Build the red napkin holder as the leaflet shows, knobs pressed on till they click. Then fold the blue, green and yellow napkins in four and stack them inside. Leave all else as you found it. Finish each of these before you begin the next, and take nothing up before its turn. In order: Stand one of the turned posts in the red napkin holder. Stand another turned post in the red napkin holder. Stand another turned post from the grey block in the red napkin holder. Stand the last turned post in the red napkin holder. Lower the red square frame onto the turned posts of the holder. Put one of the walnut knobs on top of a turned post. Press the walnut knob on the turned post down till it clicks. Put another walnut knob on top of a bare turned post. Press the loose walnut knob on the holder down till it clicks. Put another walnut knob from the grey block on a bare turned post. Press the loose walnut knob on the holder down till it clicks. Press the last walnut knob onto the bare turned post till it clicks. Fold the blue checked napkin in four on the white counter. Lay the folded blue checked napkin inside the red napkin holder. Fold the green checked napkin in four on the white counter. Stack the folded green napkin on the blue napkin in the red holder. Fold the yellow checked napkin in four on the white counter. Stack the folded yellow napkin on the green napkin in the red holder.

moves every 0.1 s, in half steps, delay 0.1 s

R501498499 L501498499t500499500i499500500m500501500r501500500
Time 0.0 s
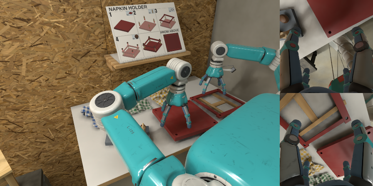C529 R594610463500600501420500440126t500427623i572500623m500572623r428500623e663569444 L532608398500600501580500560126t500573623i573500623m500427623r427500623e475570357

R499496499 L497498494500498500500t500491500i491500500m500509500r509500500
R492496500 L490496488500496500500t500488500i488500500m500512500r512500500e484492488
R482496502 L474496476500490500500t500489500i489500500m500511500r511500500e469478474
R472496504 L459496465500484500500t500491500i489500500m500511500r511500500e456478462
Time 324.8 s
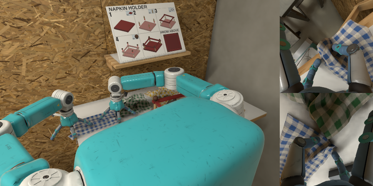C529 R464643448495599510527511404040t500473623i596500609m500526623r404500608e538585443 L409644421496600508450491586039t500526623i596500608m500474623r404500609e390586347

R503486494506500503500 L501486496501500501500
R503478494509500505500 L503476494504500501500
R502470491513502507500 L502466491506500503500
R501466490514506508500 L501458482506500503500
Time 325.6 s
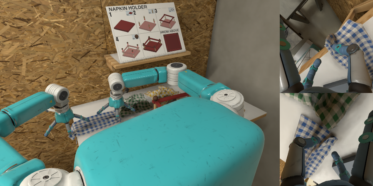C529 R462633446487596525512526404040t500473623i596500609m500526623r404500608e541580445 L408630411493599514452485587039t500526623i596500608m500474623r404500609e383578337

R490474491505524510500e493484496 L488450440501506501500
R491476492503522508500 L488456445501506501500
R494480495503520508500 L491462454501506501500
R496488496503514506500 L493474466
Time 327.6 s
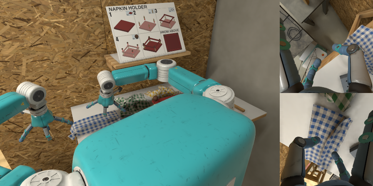C529 R450627443483594530497529405040t500473623i596500609m500526623r404500608e529577448 L399619392492598515451483585039t500526623i596500608m500474623r404500609e377571316

R503496497
hold
hold
hold
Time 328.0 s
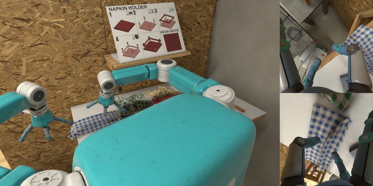C529 R450627443483594530497530405040t500473623i596500609m500526623r404500608e529577448 L399619392492598515451483585039t500526623i596500608m500474623r404500609e377571316

R499496499500504500500t500493500m500508500 B500500500
R496496499497508500500t500492500
R491496498496514502500
R487498499493522502500m500504500
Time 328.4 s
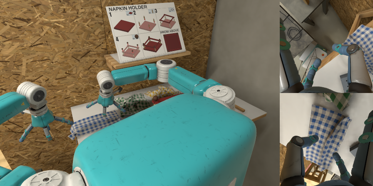C529 R450627443484594529491528404053t500466623i596500609m500533623r404500608e528577447 L399618392491598515451482586039t500526623i596500608m500474623r404500609e377571316

R483498498490528502500
R481496497489530503500
R480496498490532505500
R479496499489532503500
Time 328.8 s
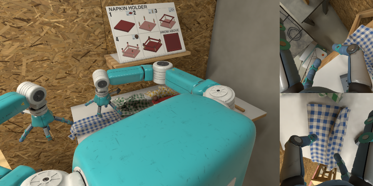C529 R446627443488596525472521406056t500465623i596500609m500534623r404500608e524578445 L399618392492598515451483585039t500526623i596500608m500474623r404500609e377571316

R480496498489532503500
R480496498490532502500
R480498498490532502500
R480500498489532503500
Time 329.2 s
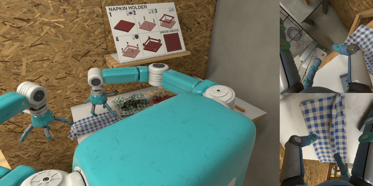C529 R441627442492598519447512416056t500465623i596500609m500535623r404500608e517579440 L399618392491598515451483586039t500526623i596500608m500474623r404500609e377571316

R480502498490532502500
R479504499489532500500
R479508499487532499500
R479510499489532498500
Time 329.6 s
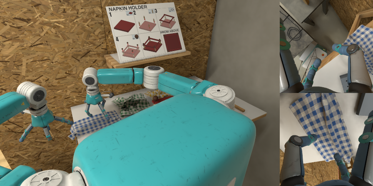C529 R437629442495599513430505429056t500465623i596500609m500535623r404500608e513580437 L399618392491598515451483586039t500526623i596500608m500474623r404500609e377571316

R479512499489532498500
R479510499489530498500
R482510499490528499500
R484508499493524499500
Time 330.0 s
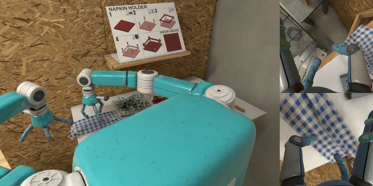C529 R432632442499600503414501449056t500465623i596500609m500535623r404500608e504581427 L399619392491598515451483586039t500526623i596500608m500474623r404500609e377571316

R490506499494516500500
R493502499496510499500
hold
hold
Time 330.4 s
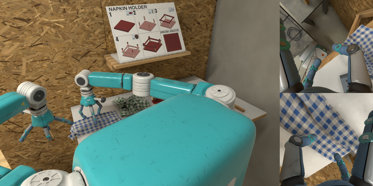C529 R430634442500600500410500457056t500465623i596500609m500535623r404500608e500581422 L399619392492598515451483586039t500526623i596500608m500474623r404500609e377571316

hold
hold
hold
hold
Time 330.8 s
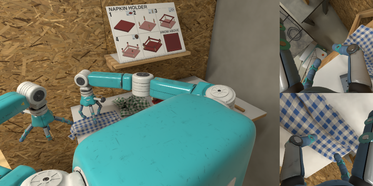C529 R430633442500600500410500457056t500465623i596500609m500535623r404500608e500581422 L399619392492598515451483586039t500526623i596500608m500474623r404500609e377571316

R500496500
R499496499
hold
hold
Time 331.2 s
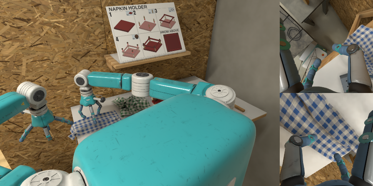C529 R430633442500600500410500456056t500465623i596500609m500535623r404500608e499581421 L399619392492598515451483586039t500526623i596500608m500474623r404500609e377571316

hold
R503504500
R503514500500498500500
R503526500500496500500
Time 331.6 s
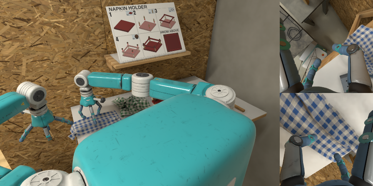C529 R430634442500600500410500456056t500465623i596500609m500535623r404500608e500581421 L399618392492598515451483585039t500526623i596500608m500474623r404500609e377571316

R503532500501496501500
R503532500501496501500
R501526501
R501516499500498500500
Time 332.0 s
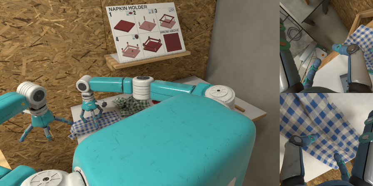C529 R430642443500600500411500454056t500465623i596500609m500535623r404500608e500586422 L399618392492598515451483586039t500526623i596500608m500474623r404500609e377571316

R501508499
R501502499
hold
hold
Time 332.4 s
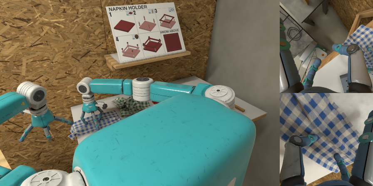C529 R430644442500600500412500453056t500465623i596500609m500535623r404500608e500587422 L399618392492598515451483585039t500526623i596500608m500474623r404500609e377571316

hold
R501498499
R501502499
R500504500
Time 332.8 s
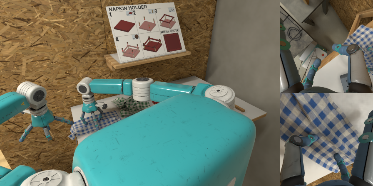C529 R430644442500600500412500453056t500465623i596500609m500535623r404500608e500587422 L399618392492598515451483585039t500526623i596500608m500474623r404500609e377571316

R500504500
R500504497
R501506499
R501506499
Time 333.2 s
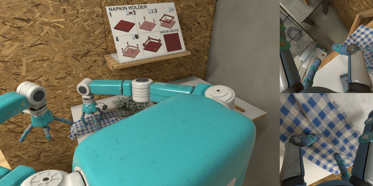C529 R430645443500600501412500453056t500466623i596500609m500535623r404500608e500588421 L399618392491598515451482585039t500526623i596500608m500474623r404500609e377571316

hold
hold
Rt500505500m500495500
hold
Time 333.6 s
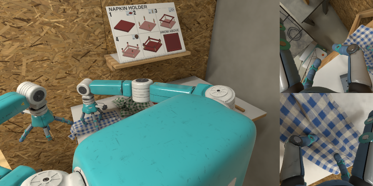C529 R430645443500600501412500453056t500465623i596500609m500534623r404500608e499588420 L399618392491598515451482585039t500526623i596500608m500474623r404500609e377571316

R501504499
Rt500505500m500496500
Rt500504500m500496500
Rt500504500m500496500
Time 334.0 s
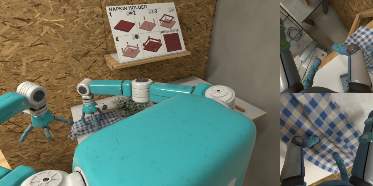C529 R430645443500600501412500453044t500472623i596500609m500529623r404500608e499588420 L399618392492598515451483585039t500526623i596500608m500474623r404500609e377571316

Rt500504500m500496500
Rt500504500m500496500
Rt500504501m500496501
R501506499t500504501m500496501
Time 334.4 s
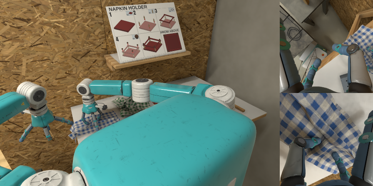C529 R430645443500600501412500453036t500476623i596500609m500526623r404500608e499588420 L399618392491598515451482585039t500526623i596500608m500474623r404500609e377571316

Rt500504501m500496501
R501506499t500505500m500495500
Rt500505500m500495500
R501504499t500505500m500495500
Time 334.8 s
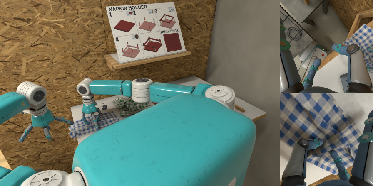C529 R430645443500600501412500453026t500482623i596500609m500521623r404500608e499588420 L399618392491598515451482585039t500526623i596500608m500474623r404500609e377571316

Rt500504500m500496500
Rt500504500m500496500
Rt500504500m500495500
R504506498t500504500
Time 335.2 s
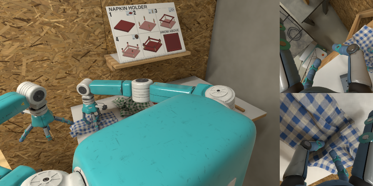C529 R430645443500600501412500453017t500486623i596500609m500517623r404500608e499588420 L399618392491598515451482585039t500526623i596500608m500474623r404500609e377571316

Rt500504500m500496500
R501504499t500504500m500496500
Rt500499500m500496500
R500506497m500496500
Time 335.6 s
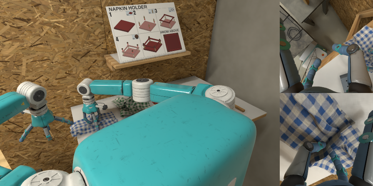C529 R430645443500600501412500453010t500490623i596500609m500513623r404500608e500588421 L399618392491598515451482585039t500526623i596500608m500474623r404500609e377571316

Rm500496500
Rm500496501
Rm500496501
Rt500499501m500496501
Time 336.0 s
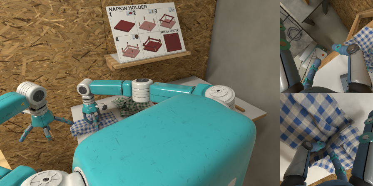C529 R430645442499600501412500453007t500488623i596500609m500508623r404500608e500588421 L399618392491598515451482585039t500526623i596500608m500474623r404500609e377571316

Rm500499500
Rt500515491i499500501m500479485r502500502
Rt500528478i497500503m500464463r505500504
Rt500534468i494500505m500461446
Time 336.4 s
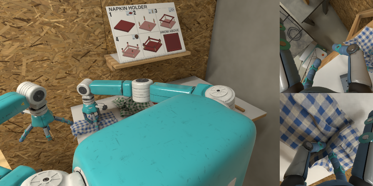C529 R430646443500600501412500453000t500490621i595500610m500503621r404500609e500588421 L399618392491598515451483585039t500526623i596500608m500474623r404500609e377571316

Rt500533469i493500505m500461447r505500504
Ri494500505r505500504
R501504499i495500504r505500504
Ri494500504r506500504
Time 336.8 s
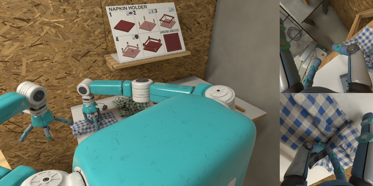C529 R430646443500600501412500453000t500491621i588500615m500504621r411500614e500588421 L399618392491598515451482585039t500526623i596500608m500474623r404500609e377571316

R500506497i496500503r506500504
Ri498500501r506500504
Ri498500501r506500503
R501504499i499500500r505500503
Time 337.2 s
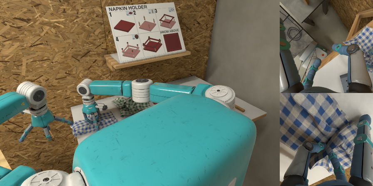C529 R430646443500600501412500453000t500491621i584500618m500504621r417500618e499588420 L399618392491598515451482585039t500526623i596500608m500474623r404500609e377571316

hold
Rr504500502
Rr503500501
hold
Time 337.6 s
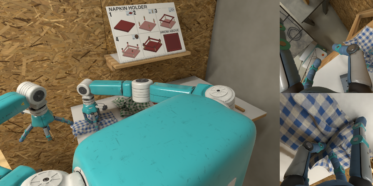C529 R430646443500600501412500453000t500491621i580500621m500504621r422500621e499588421 L399618392491598515451482585039t500526623i596500608m500474623r404500609e377571316

Rr502500501
hold
R501500499
R503494497
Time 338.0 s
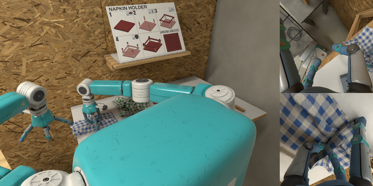C529 R430646443500600501412500453000t500491621i580500621m500504621r424500622e499588421 L399618392491598515451482585039t500526623i596500608m500474623r404500609e377571316

R503486497
R501478499
R500474497
R500474497
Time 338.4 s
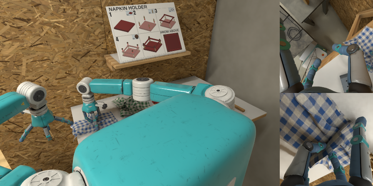C529 R430643442500600500412500453000t500491621i580500621m500504621r424500622e500587422 L399618392492598515451483585039t500526623i596500608m500474623r404500609e377571316

R503474497
R503474497
R501476499
R501480499
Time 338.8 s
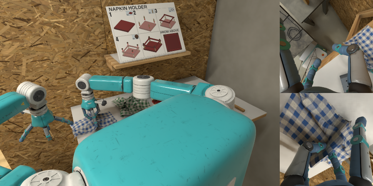C529 R430638442500600500412500453000t500491621i580500621m500504621r424500622e501585423 L399618392491598515451483585039t500526623i596500608m500474623r404500609e377571316

R501484499
hold
hold
hold
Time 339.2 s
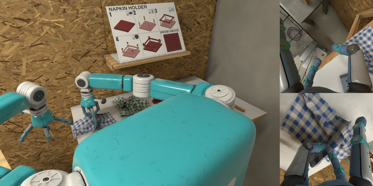C529 R430636442500600500412500453000t500491621i580500621m500504621r424500622e501583423 L399618392492598515451483585039t500526623i596500608m500474623r404500609e377571316

hold
hold
hold
R503498500
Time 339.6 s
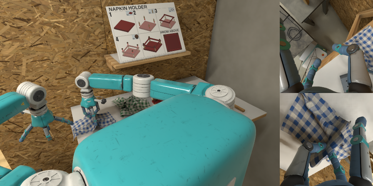C529 R430636442500600500412500453000t500491621i580500621m500504621r424500622e501583423 L399618392492598515451483585039t500526623i596500608m500474623r404500609e377571316

hold
hold
hold
hold
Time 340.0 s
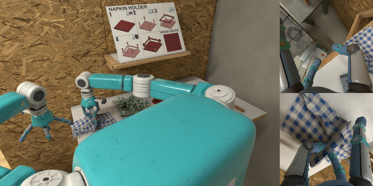C529 R431636442500600500412500453000t500491621i580500621m500504621r424500622e501583423 L399618392492598515451483585039t500526623i596500608m500474623r404500609e377571316

R501492499
R503486497
R503478497
R501472499
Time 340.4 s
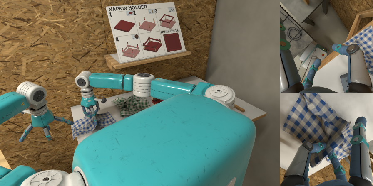C529 R431634442500600500412500453000t500491621i580500621m500504621r424500622e501582424 L399618392492598515451483585039t500526623i596500608m500474623r404500609e377571316

R501466499
R503460497
R503458497
R503458497
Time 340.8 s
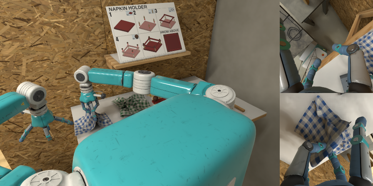C529 R431626442500600500412500453000t500491621i580500621m500504621r424500622e501578424 L399618392492598515451483585039t500526623i596500608m500474623r404500609e377571316

R503458497
R504458496
R508460494
R510460493
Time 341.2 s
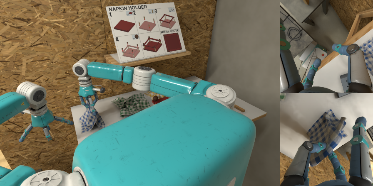C529 R431619441500600500412500453000t500491621i580500621m500504621r424500622e501575424 L399619392492598515451483585039t500526623i596500608m500474623r404500609e377571316

R512462492
R512460490
R514460491
R514462491
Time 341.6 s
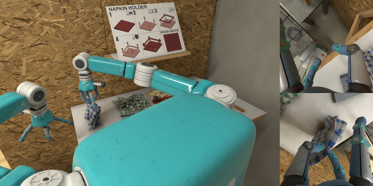C529 R434610440499600500412500453000t500491621i580500621m500504621r424500622e504571427 L399618392492598515451483585039t500526623i596500608m500474623r404500609e377571316

R512466492e509480508
R510472493
R507478493
R504486496
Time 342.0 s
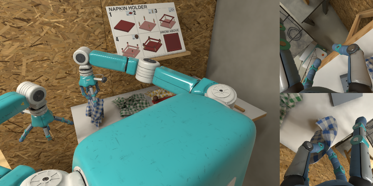C529 R436604438499600500412500453000t500491621i580500621m500504621r424500622e506568429 L399618392492598515451483585039t500526623i596500608m500474623r404500609e377571316

R503492497
hold
hold
hold
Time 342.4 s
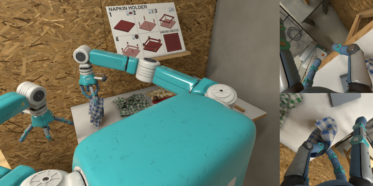C529 R436603438500600500412500453000t500491621i580500621m500504621r424500622e506567429 L399619392492598515451483585039t500526623i596500608m500474623r404500609e377571316

hold
hold
R507494498
R514490497
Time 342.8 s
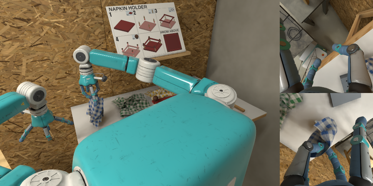C529 R436603438500600500412500453000t500491621i580500621m500504621r424500622e506567429 L399619392492598515451483585039t500526623i596500608m500474623r404500609e377571316

R525484493
R534478490500502500500
R545472490e538486535
R553468487499502499500e555466537
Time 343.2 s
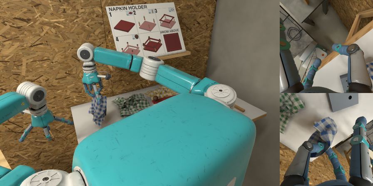C529 R443599437499600501411500454000t500491621i580500620m500504621r424500622e513566436 L399619392492598515451483585039t500526623i596500608m500474623r404500609e377571316

R564462483e561456537
R570460483499502499500e562454533
R571460482499504499500e566446526
R573462483e565454521
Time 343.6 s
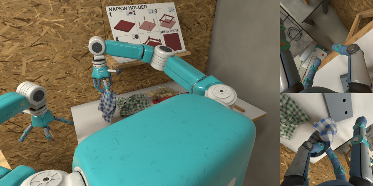C529 R455592434500600500411500455000t500491621i580500620m500504621r424500622e523559441 L399618392492598515451483585039t500526623i596500608m500474623r404500609e377571316

R573464486499502499500e567460518
R573468489499502499500e567464516
R576472491500504500500
R579476491
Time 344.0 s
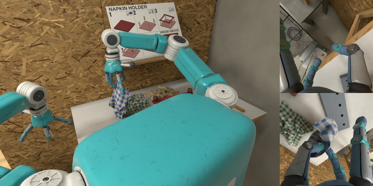C529 R471585431500600500410500457000t500491621i580500620m500504621r424500622e538549446 L399618392492598515451483585039t500526623i596500608m500474623r404500609e377571316

R580480495499502499500
R579484497500502497500
R581486498
R582486497500502500500
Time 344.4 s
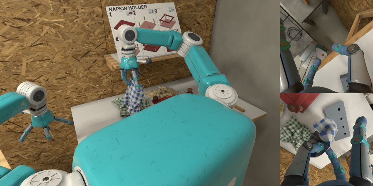C529 R488582430500600500409500459000t500491621i580500620m500504621r424500622e554548449 L399619392492598515451483585039t500526623i596500608m500474623r404500609e377571316

R582486497
R582486497499502499500e579494494
R581486498499504499500
R581488498
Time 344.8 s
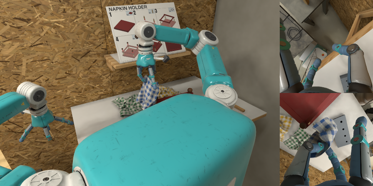C529 R508579430500600500408500461000t500491621i581500620m500504621r424500622e575547448 L399619392492598515451483585039t500526623i596500608m500474623r404500609e377571316

R579490502
R579494505500502500500
R578498510
R578502512
